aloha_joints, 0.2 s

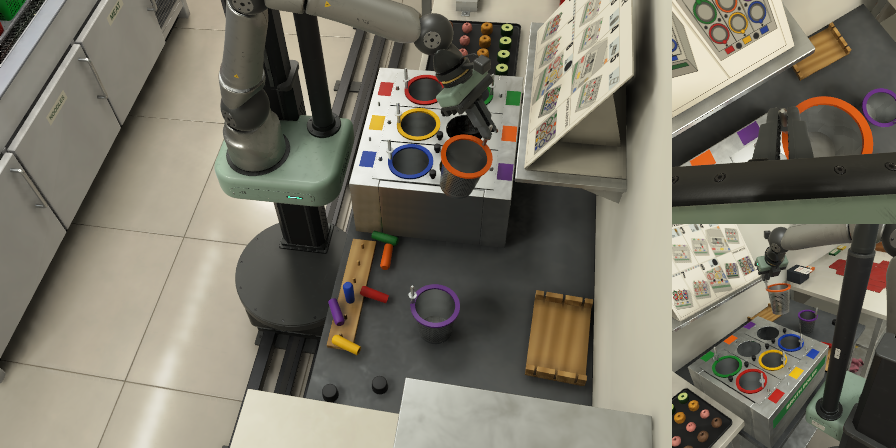R joints -60 11 27 98 -29 40 39, 158 573 404, 28 53 -80, 88 -47 0, 7. Torso joints 464. Base. Camera 1207 606 1501, -56 -21 -80, -21 97 -11
[-1.042, 0.199, 0.471, 1.713, -0.507, 0.707, 0.689, 0.06, 0.464, 0.000, 0.000, 0.000]

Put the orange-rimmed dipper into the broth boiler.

[-1.261, 0.199, 0.414, 1.701, -0.784, 0.870, 1.199, 0.00, 0.464, 0.000, 0.000, 0.000]
